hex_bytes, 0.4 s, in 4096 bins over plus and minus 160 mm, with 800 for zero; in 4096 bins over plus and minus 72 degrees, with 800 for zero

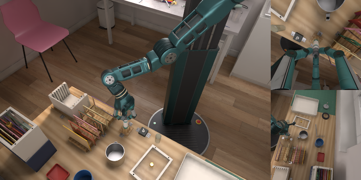R -54 819 537, -1 100 0, -86 -1 51, 19, tips 0 -19 151, 16 9 152, -15 9 151. Base. Camera 959, 0 76 65, 100 0 0

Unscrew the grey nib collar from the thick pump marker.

7FB8048017F97F7BC0DB78007F47FD80D8148077E38117FC800800800
